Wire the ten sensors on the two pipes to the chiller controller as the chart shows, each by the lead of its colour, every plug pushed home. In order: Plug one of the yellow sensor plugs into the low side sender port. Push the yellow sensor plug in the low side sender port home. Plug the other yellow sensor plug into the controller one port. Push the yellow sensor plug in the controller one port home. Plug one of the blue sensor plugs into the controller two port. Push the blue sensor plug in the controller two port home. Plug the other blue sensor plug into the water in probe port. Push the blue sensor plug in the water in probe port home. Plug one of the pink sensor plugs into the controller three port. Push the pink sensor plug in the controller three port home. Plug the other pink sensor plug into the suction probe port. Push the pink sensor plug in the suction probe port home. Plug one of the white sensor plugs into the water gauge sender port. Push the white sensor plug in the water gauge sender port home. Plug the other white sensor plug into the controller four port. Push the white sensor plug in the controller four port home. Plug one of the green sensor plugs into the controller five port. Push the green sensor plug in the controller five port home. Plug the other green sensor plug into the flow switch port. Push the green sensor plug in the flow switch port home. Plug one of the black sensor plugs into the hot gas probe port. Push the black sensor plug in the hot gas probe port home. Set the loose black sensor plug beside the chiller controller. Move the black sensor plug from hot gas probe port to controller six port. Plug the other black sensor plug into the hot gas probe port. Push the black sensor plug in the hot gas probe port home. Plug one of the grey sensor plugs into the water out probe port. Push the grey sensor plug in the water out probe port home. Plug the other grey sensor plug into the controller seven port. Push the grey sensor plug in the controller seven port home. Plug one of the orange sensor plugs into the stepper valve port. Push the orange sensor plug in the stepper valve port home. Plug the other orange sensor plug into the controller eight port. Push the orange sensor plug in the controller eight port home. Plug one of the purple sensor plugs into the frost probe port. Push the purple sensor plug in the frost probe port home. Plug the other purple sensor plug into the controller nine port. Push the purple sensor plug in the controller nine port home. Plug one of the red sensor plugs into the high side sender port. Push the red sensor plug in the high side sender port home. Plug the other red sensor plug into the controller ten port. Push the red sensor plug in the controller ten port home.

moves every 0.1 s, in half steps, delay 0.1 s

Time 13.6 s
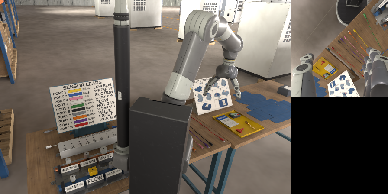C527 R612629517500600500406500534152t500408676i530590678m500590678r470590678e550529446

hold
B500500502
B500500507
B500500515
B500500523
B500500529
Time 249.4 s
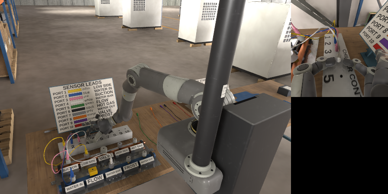C527 R413709510417549474471501596019t500478658i530612666m500520661r470615665e494592479

R496498499r500505496
R493496497i500504497
R491494495r500501499
R491494493
R493496495
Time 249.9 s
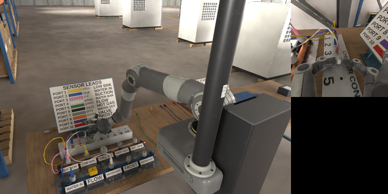C527 R412709509417549474471501596018t500478658i530625657m500519660r470624657e494592479

R495498497
hold
hold
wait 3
Rt500505501m500495500
hold
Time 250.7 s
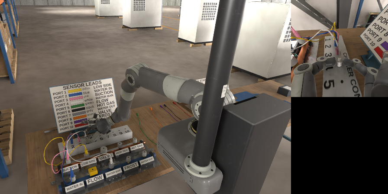C527 R410708508417549474471501596017t500479658i530625657m500519660r470624657e493591478

Rt500505500m500495500
Rt500501500m500499500
Rt500505496i500497503m500490494r500497502
Rt500510493i500493506m500481488r500493506
Rt500515490i500493506m500474483r500492506
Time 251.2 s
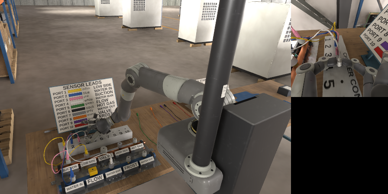C527 R410708508417549474471501596009t500483658i530624658m500515660r470623658e493591478

Ri500492506m500476484r500492506
R502500500t500515491i500492506m500475484r500492506
R502504500i500492506m500475485r500492505
R502508500i500492505r500492505
R502514500i500492505r500492505
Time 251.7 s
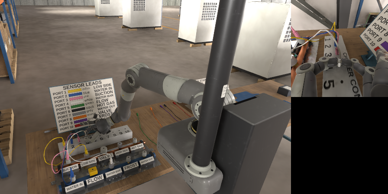C527 R410708508417549474471500596007t500484656i530612667m500514659r470610667e493592478

R502520500t500514492i500492505r500492505
R504522499i500492505r500492504
R504520499i500493504r500492504
Ri500496502r500493504
hold
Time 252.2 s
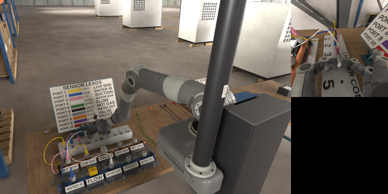C527 R410710509417549475471500596007t500484656i530600674m500514659r470599674e493593478

Ri500498501r500497502
hold
R504512499
R504504499
R504500499e495494493
R502498500e495496493
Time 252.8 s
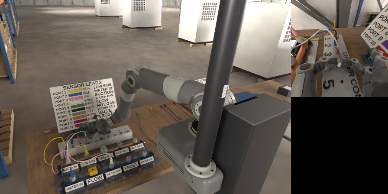C527 R410709509417550475471500596007t500484656i530598675m500514659r470595676e493593478

R502498500500500500500
R502496502
hold
hold
Rt500511494m500480488
Rt500504498m500492496
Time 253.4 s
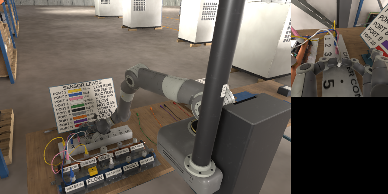C527 R410709509417550475471500596008t500483657i530598675m500514660r470595676e493592478

Rt500499500m500500501
Rt500498500m500502500
Rt500497499m500503499
Rt500496500m500503499
Rt500492501i500513492m500508499r500514492
Rt500494501i500520488m500506500r500519489
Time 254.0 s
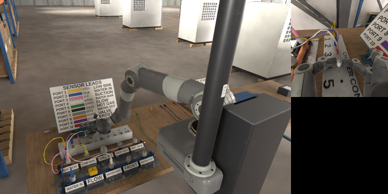C527 R411709509417550475471500596015t500479657i530598675m500518660r470595676e493592478

Ri500520487r500523485
Ri500515489r500517488
Ri500509493r500511492
R504496499r500506495
R509488503i500503497r500503497
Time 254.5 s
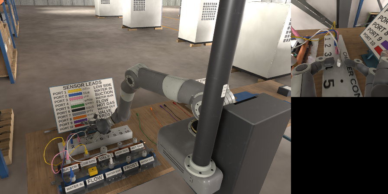C527 R411709509417550475471500596026t500474658i530623659m500523660r470623659e493592478

R517474505i500502498
R523456506i500503497r500505496
R526434508500502498500i500504496r500505496
R525418506501502496500
R527410502503506491500
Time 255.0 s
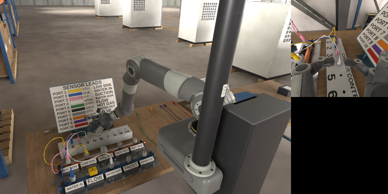C527 R416697510417551476473500596026t500474658i530622659m500523660r470623658e494581478

R530410497504512485500i500504496e497384458
R541422489505516481500e494384442
R552434483506520477500
R566452481505522473500
R578468479503524471500
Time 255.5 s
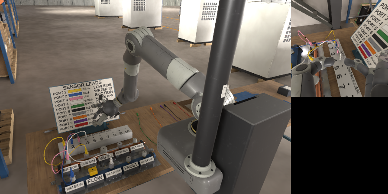C527 R428676508424565492488499599026t500474658i530622659m500523660r470625657e494549467

R581480478501524471500
R583486476501524471500
R585492475501524471500
R585496475499524472500
R583498478497524472500
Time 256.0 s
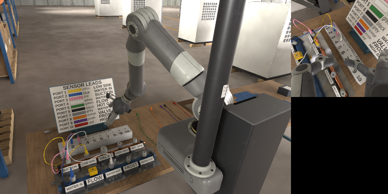C527 R452671502443582509511498599026t500474658i530622659m500523660r470625657e497530450

R583500478497524470500
R583502478495524470500
R583502478495524472500
R583502478493524473500
R584504480491526471500e504486473
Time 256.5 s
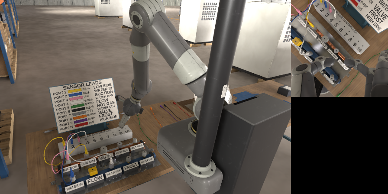C527 R478672495471595515536496593026t500474658i530622659m500523660r470625657e502519439

R584506480491526471500e488498467
R582506480491524473500e476508466
R584506480489524473500e464518466
R584508482487526474500e456528469
R582512482485526474500e454538477
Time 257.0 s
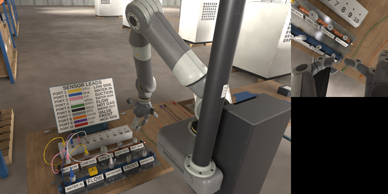C527 R502673489498600509556494582026t500474658i530622659m500523660r470625657e496521431

R582514482484524476500e455544487
R582518482484524476500e456550501
R580524482484526476500
R577534485482526479500
R571544488482526479500
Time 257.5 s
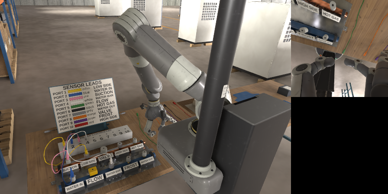C527 R522678484517598493572493569026t500474658i530622659m500523660r470625657e487531432

R563554489481524481500
R555560489481524483500
R549568490481524483500
R543572493481524485500
R535568494484520489500
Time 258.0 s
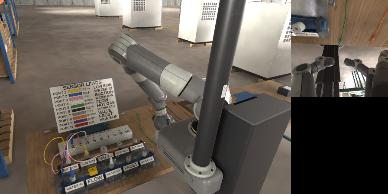C527 R540697480529590467586490550026t500474658i530622659m500523660r470625657e479560452

R528558495486514492500
R520540497493508497500
R512524498498504498500
R504512499
hold
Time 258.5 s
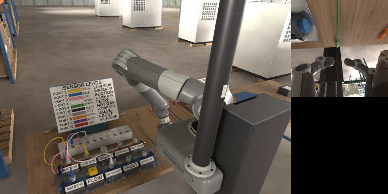C527 R545707479530586459589490544026t500474658i530622659m500523660r470625657e481572460

hold
hold
hold
R500508500
R500520498498502498500e496528503
R500538498495502497500
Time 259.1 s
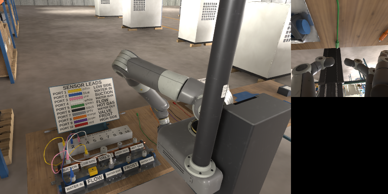C527 R545708479530586459590490543026t500474658i530622659m500523660r470625657e481573461

R500550500493500495500
R500556500493500495500
R500554498
R500542498500500498500
R500528500500500500500
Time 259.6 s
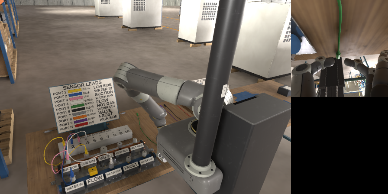C527 R545722479533582454589488543026t500474658i530622659m500523660r470625657e481587463

R500516500
R500508500
hold
Rt500500501
hold
hold
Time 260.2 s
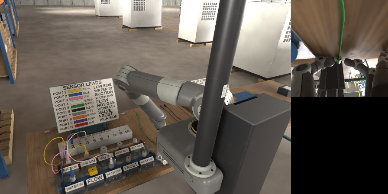C527 R544725478533583454589489543025t500475657i530622659m500523660r470625657e481590464

hold
Rt500504501i500503497m500495500
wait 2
Rt500503500m500495500
Rm500495500
Rt500503500
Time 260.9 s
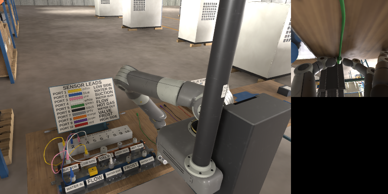C527 R544725479532583454589489543016t500479657i530621660m500518660r470625657e481590464

Rt500503501m500495500
Rt500503501m500495500
Rt500504501
Rt500499500m500499499
Rt500501499i500502498m500496497r500499501
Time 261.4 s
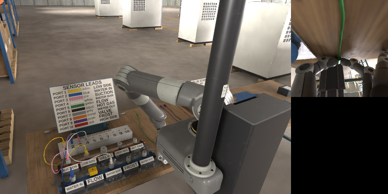C527 R544725479533583454589489543007t500482658i530621660m500512660r470625657e481590464

Rt500503499i500501499m500494497r500497502
Rr500497503
Rt500503499i500500499r500497503
Rt500504498i500499500m500494497r500495504
R502498500m500493497r500497502
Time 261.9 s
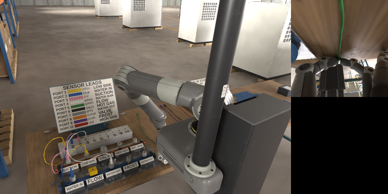C527 R544725479533583454589488543007t500482657i530619662m500512660r470622660e481591464

R502494500t500505498m500492496r500498501
R500490500i500501499m500491496
R500484500
R500478500t500507497i500502498m500490495r500504497
R500474500i500501499m500489494r500502499
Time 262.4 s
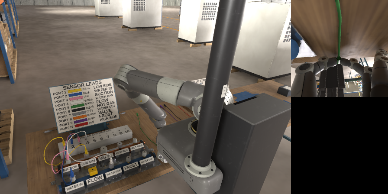C527 R544722479533583454589488543006t500482658i530614666m500511660r470613667e481587463

R500470500t500508496i500499501m500488493r500499500
R500472500t500509496i500499501m500487493r500497502
R500480500t500509495i500499501r500495503
R502490500i500498501m500486492r500492505
hold
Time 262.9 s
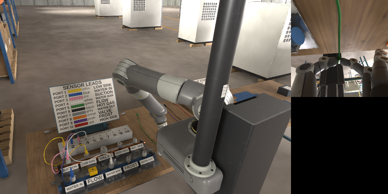C527 R544716479533583454589488543006t500482658i530611668m500512661r470611668e481583463

Ri500498501r500492505
Ri500496503r500494503
Ri500494503
R496494501i500496502r500497501
R492484503500498500500i500499500r500496502
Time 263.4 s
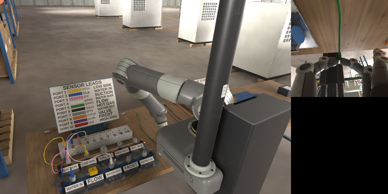C527 R545715479533582454589488543006t500482658i530606672m500512661r470600674e481582463

R489472506500492502500i500497501r500495502
R485462509500486502500i500495502
R480452512499478504500e486458466
R476446514499470506500t500509495i500495502m500485491
R476444512499466508500i500496502
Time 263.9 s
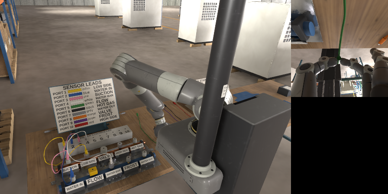C527 R541707481536583458584490553006t500482658i530599674m500512661r470595676e478574457

R478444512500464510500t500511493m500482489
R478444512500466510500t500513492m500480487
R476444512500466510500t500514491m500477485
R474442515500466514500t500516490i500499500m500475483
R476442514503468516500
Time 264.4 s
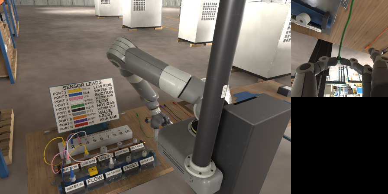C527 R534691485539587471563498578006t500482658i530595676m500512661r470595676e479556447

R476442514503470518500t500517489i500501500m500474482
R474444515502472522500t500518489i500501500m500473481
R474444515502474524500e551420489
R474446515502478526500e560422494
R472448515501480530500e571424502
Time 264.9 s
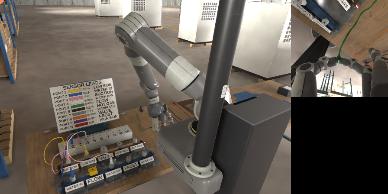C527 R527675489527595484537505593006t500483659i530596676m500512661r470595676e489532441

R470452515501482532500
R470458515502488534500
R468466516500490536500
R464472516498492537500
R462480515498496537500
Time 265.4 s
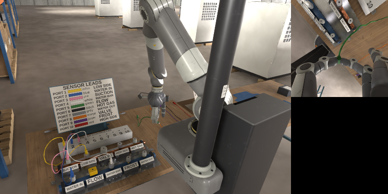C527 R517662493499599488519512597006t500483659i530596676m500512661r470595676e511514443

R462488515500498536500
R462496513499498539500
R463502510499500539500
R464506512499502539500
R463510510497504539500
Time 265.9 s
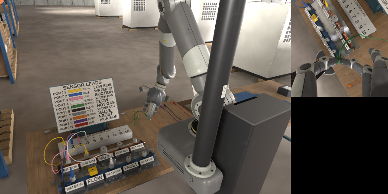C527 R505660498462592487510518598006t500483659i530596676m500512661r470595676e527512457

R465514508497504539500
R467518508499506539500
R467518508497508541500e524548569
R469520507497508541500
R469522507497508539500
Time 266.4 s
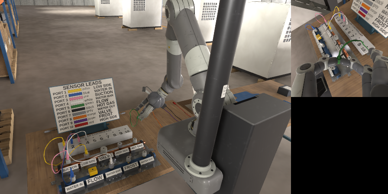C527 R495662500434574487506523597006t500483659i530596676m500512661r470595676e533520470

R468522505496508537500
R470522505496508537500
R463524506498510537500
R453526508497508531500
R439528510498506523500
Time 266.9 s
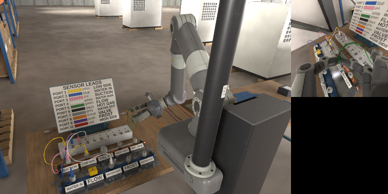C527 R486667502412547491504526596006t500483659i530596676m500512661r470595676e541538488

R423530513498504514500
R412532517501498506500
R404534518506492497500
R398536519511486492500t500518488i500499500m500472480
R398536519515482491500
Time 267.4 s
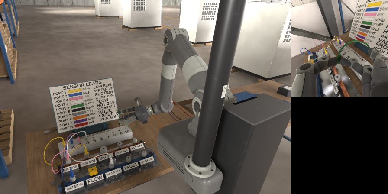C527 R464675507408537490500525597006t500483659i530596676m500512661r470595676e533553494

R400538521519478491500
R402542521522476488500
R406546518522476488500
R414548517519480491500
R429544514515484493500
